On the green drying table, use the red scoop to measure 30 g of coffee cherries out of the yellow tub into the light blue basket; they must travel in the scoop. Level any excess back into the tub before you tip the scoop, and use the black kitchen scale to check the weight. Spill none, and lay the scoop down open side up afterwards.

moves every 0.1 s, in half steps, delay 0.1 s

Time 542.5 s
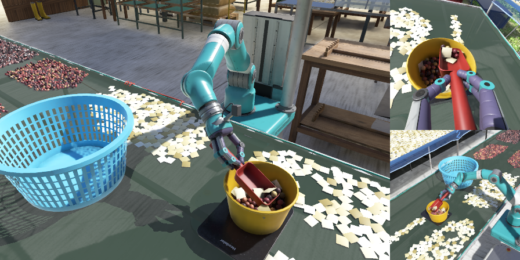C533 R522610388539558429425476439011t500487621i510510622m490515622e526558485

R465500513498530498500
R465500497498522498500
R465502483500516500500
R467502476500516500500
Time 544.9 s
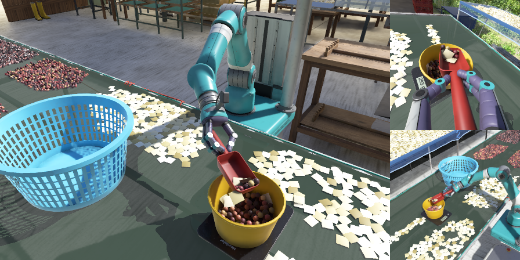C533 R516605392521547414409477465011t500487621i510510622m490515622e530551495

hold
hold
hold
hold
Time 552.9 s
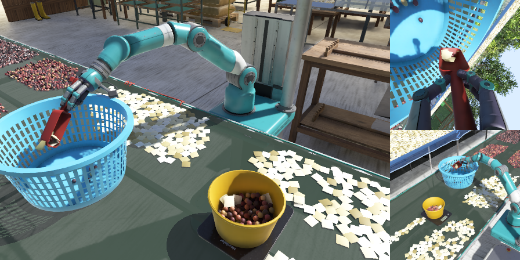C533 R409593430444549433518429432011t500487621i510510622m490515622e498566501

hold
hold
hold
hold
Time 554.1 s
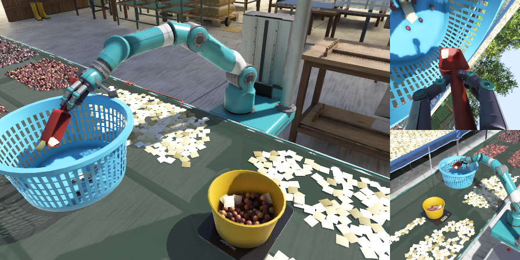C533 R410591429444549433515426434011t500487621i510510622m490515622e498566501

R553430462458520461500
R568420450451522454500
R583424440453518450500
R592440433461512453500
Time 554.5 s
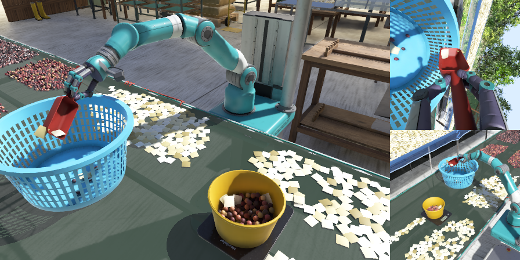C533 R424576419448543426482410460011t500487621i510510622m490515622e505560500

R599466428477500461500
R603486425487492467500
R607502425497484476500
R607512429504480483500
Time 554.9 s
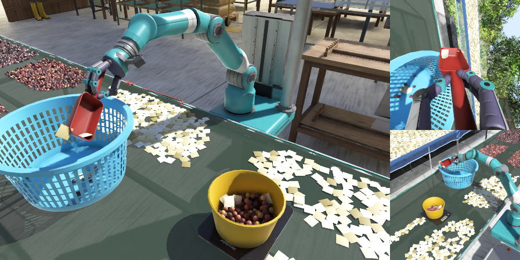C533 R445572404461546420461413469011t500487621i510510622m490515622e512558495

R608520433511476492500
R610524437516472498500
R613526442519468504500
R616528448519466509500
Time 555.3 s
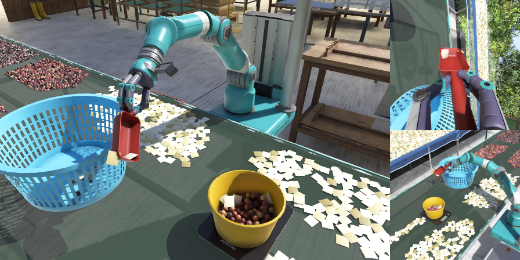C533 R468577390478555420467418453011t500487621i510510622m490515622e518559489

R617528456522462515500
R620528460523458521500
R622526465524454529500
R625524473525450537500
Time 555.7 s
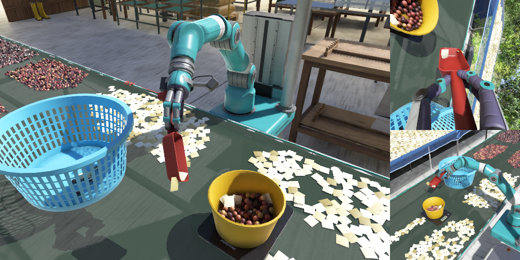C533 R493583382491566425495425435011t500487621i510510622m490515622e525561483

R627522481526446543500
R623522487526444545500t500524487i500487494m500473485
R604516492522450541500t500525486m500472485
R576510498514462532500t500526485i500485493m500471484
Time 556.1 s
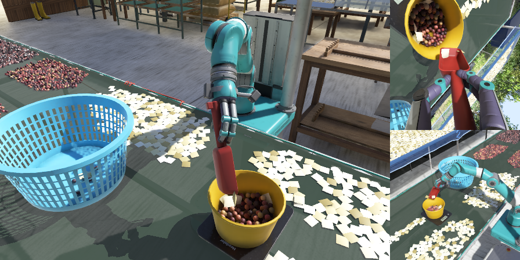C533 R518588379495576435543443430011t500487621i510510622m490515622e535563477

R540504501508478517500t500524487i500487494m500473485
R514500502t500526485i500485493m500471484
hold
hold
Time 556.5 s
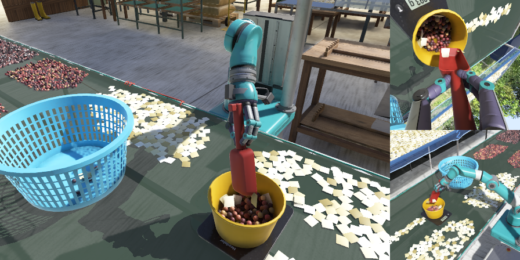C533 R523588379495578438553449432011t500487621i510510622m490515622e537564476

R500500500
hold
R502502498501494506500
R507506495502484516500
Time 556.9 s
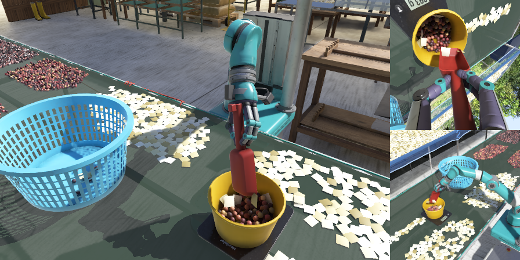C533 R524588379495578438555450433011t500487621i510510622m490515622e537564476

R515514488504468528500
R522522483505454540500
R526528482504442546500
R524534487504436546500
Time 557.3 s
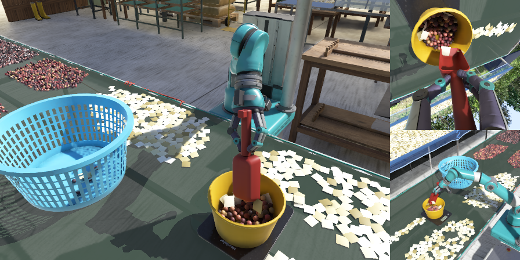C533 R528593376494579438583470453011t500487621i510510622m490515622e539567473

R515536490503434540500
R505540491502432532500
R499544492503440522500
R497546492504460514500
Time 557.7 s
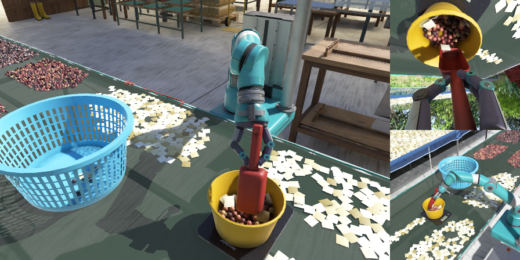C533 R530601374504579439600492496011t500487621i510510622m490515622e538569472

R499546494505480505500t500525486i500487493m500473484
R500540498504492501500t500519491i500491496m500477488
R501532506t500518492i500492497
R502524514502500500500
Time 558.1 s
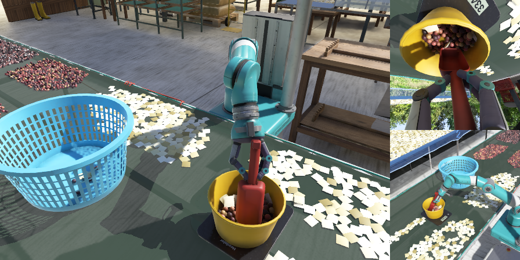C533 R530610373507581442600495505011t500487621i510510622m490515622e537570471

R505516522i500493497m500478489
R506510527502500500500
R507508533504500499500
R507504537t500519491
